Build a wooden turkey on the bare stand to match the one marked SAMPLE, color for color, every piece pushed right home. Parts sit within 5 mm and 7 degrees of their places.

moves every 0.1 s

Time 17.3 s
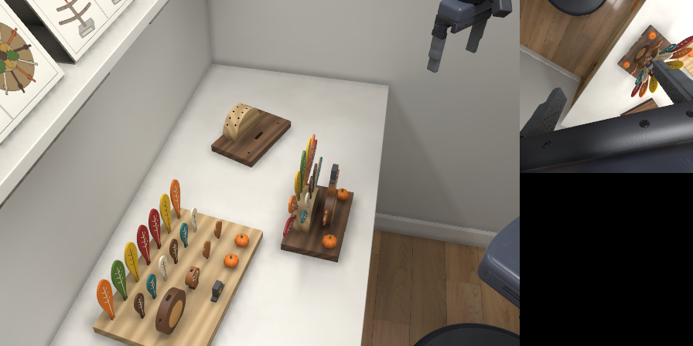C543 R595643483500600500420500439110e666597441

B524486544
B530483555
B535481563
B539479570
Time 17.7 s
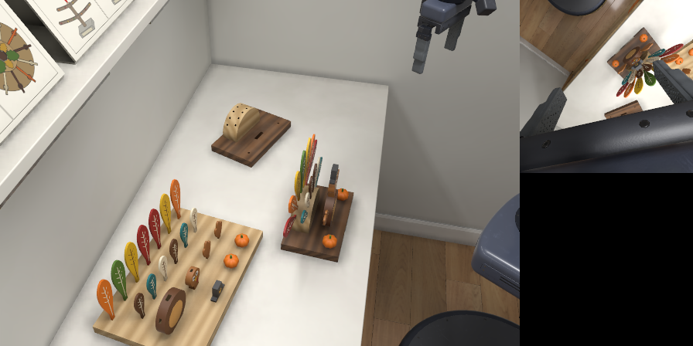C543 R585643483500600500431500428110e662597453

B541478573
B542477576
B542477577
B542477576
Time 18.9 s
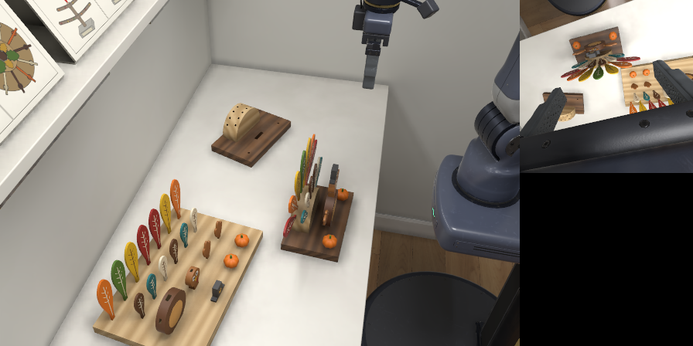C543 R553643474500600500475500403110e636597485

hold
R500501500500500500460
R496507501500502500460
R490516501500505500460
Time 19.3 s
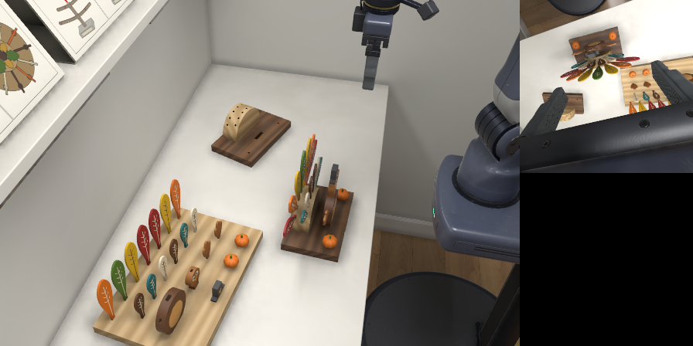C543 R553645474500600500474500403101e635597485

R482527500500509500460
R476536499500513500468
R472541499500516500500
R472542499500518501500
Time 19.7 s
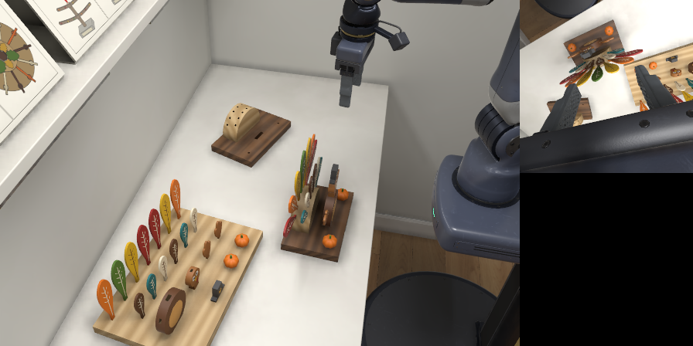C543 R544657474501600500460501408070e626598484

R472543499500519501500
R472543499500520501500
R472543499500522501500
R473543499500523500500
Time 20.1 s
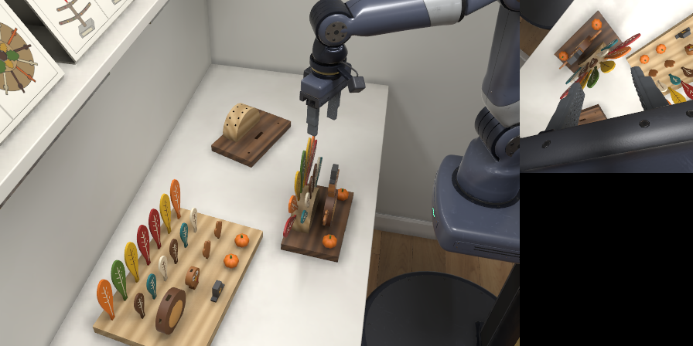C543 R530678473500600501432501427060e613601482

R472544499500523500500
R472543500500523501500
R472543500500524501500
R473543499499524501500
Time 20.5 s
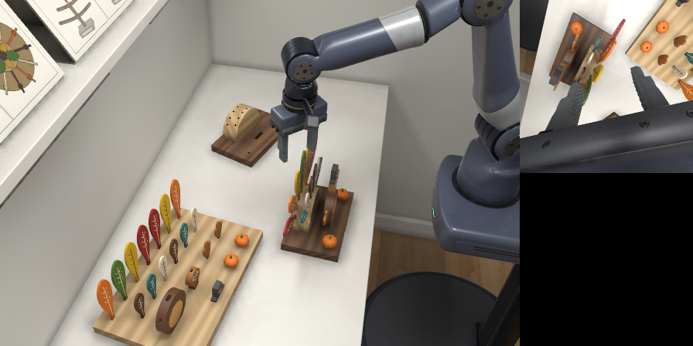C543 R518697473501600501411501455060e596608480

R473543499500523501500
R473543500500523501500
R474543499500523501500
R474543499500522501500
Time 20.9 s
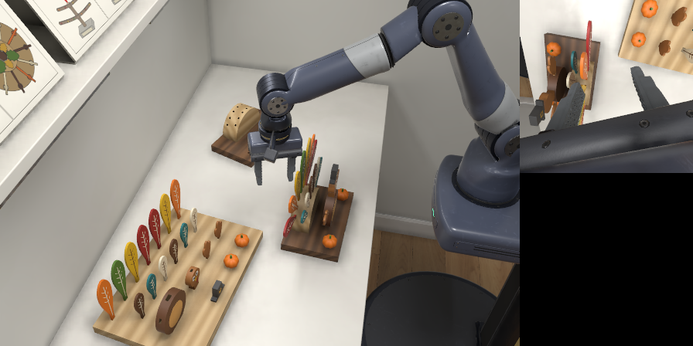C543 R506716472501600500401501489060e581618479

R474544499500521501500
R474544500500520501500
R476544500500518501500
R478542499500516501500
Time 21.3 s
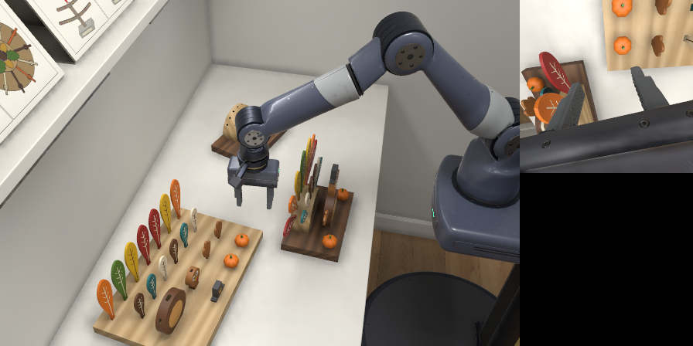C543 R495736472501600500402500519060e566633478

R481538499500514501500
R486531500500510501500
R492522500500507501500
R496514500499504501500
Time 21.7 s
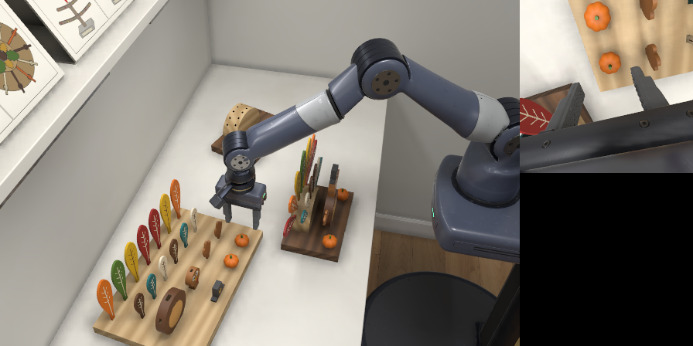C543 R488751472500600501406500535060e559645477

R499506500
R500501501500500500500
hold
hold
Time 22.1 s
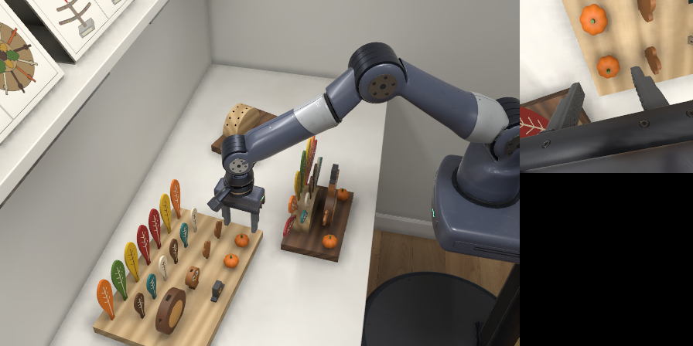C543 R487752472500600500407500536060e558646477

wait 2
R502498500
hold
R502498501
R501498501
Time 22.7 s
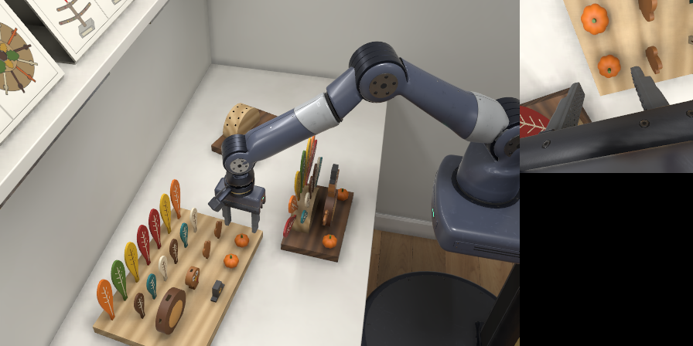C543 R488752472500600500407500536060e558646477

hold
hold
R501507502
R501515504
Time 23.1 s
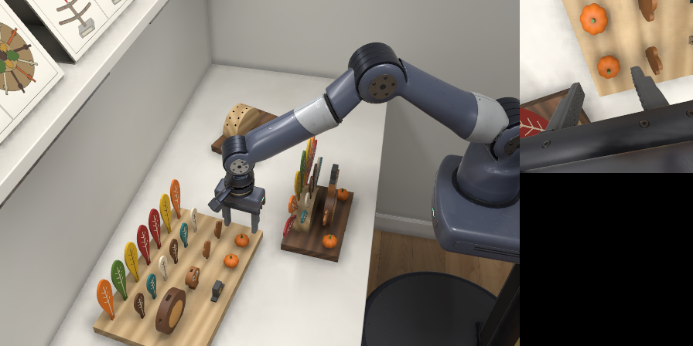C543 R488754472500600500407500536060e558647477

R501521505
R501523504500501501500
R501524503501501501500
R502523503
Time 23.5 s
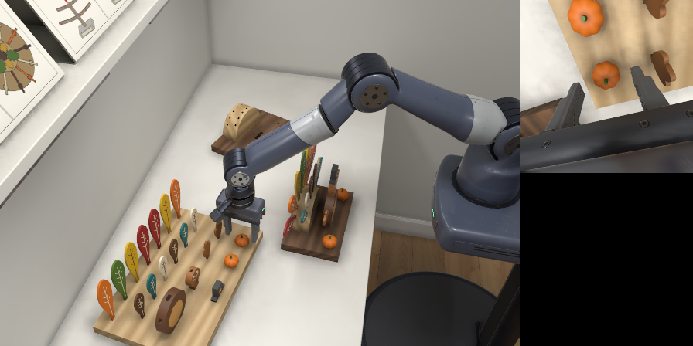C543 R488765473500600501407499537060e555652478

R501518502
R501511502
R501505501
hold
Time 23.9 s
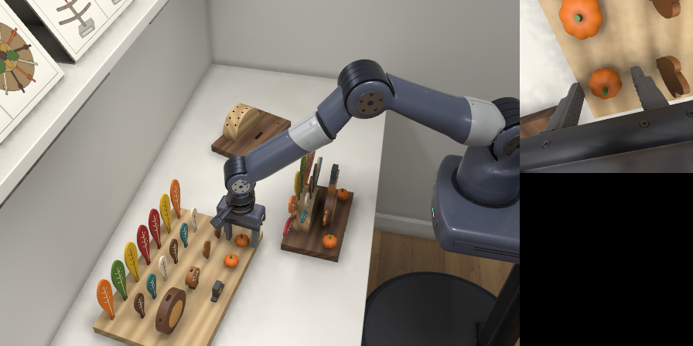C543 R488769474500600501407499537060e553656478

hold
R501499500500500500460
R501499500500500500460
R501500501500500500460
R501500501500500500460
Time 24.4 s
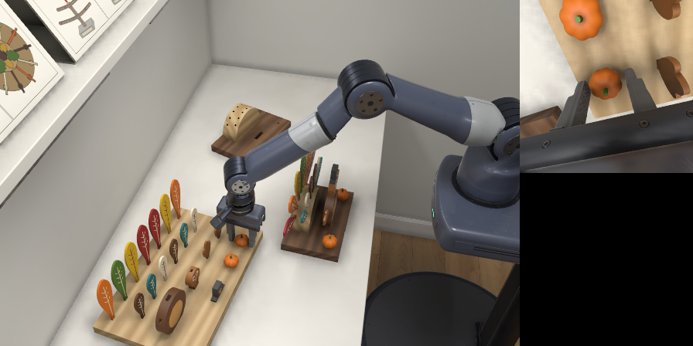C543 R488769474500600501407499537040e553656478

R501499501500500500460
hold
hold
hold
R501491500
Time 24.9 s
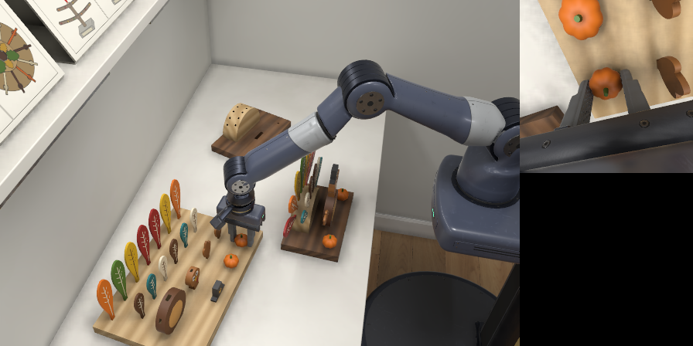C543 R488769474500600501407499537036e553656478

R501482500
R501475501
R502474504
R505477521500501500500
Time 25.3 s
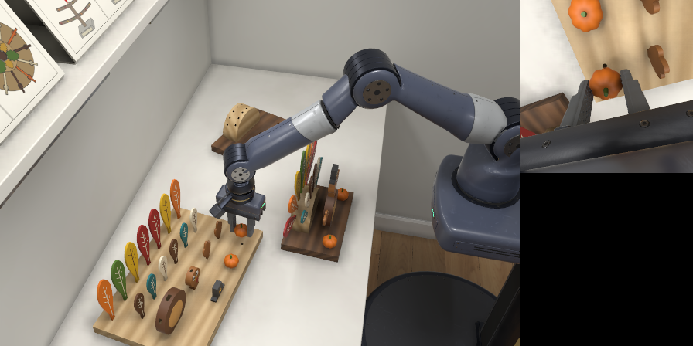C543 R488760474500600501407499537036e556650478

R509484540
R511491552499502500500
R512495554500502500500
R512496556500502500500
